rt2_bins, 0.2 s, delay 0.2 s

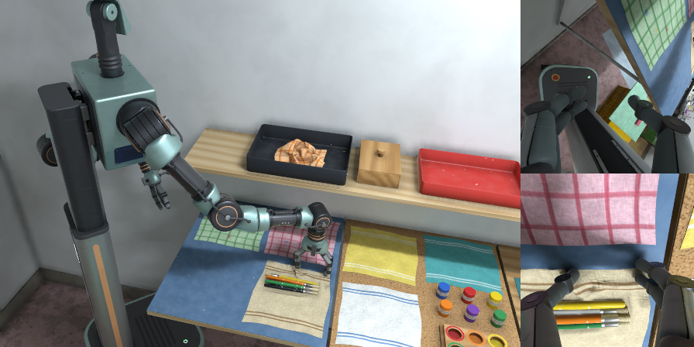R 529 -436 797, 0 1 -100, 73 -69 0, 80, tips 0 -49 145, 12 48 147, -12 48 147. L 187 92 834, 14 -54 -83, 1 -84 55, 59, tips 0 39 146, 12 -38 146, -12 -38 146. Base. Camera -216 -1330 1975, 42 71 -56, 87 -49 2

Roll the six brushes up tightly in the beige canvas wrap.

0 132 127 128 128 128 128 92 128 128 128 128 128 128 128 128 128 128 128 128 128 128 128 135 128 128 128 128 128 128 128 128 128 128 128 128
